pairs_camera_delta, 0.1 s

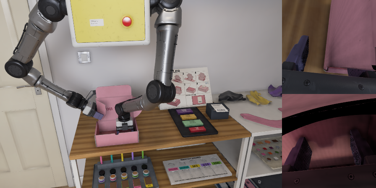R -93 240 1196, 3 93 37, 99 -8 11, 70. L -242 119 1217, 83 47 30, 13 37 -92, 67. Base. Camera 677, -3 -93 -37

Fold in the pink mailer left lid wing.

R: position x=+1 y=+7 z=+3 | L: position x=+0 y=+1 z=-2 rotation rx=+0.0 ry=-0.2 rz=+0.0 grip=-27 | base forward=+0 left=+0 turn_left=+0.0
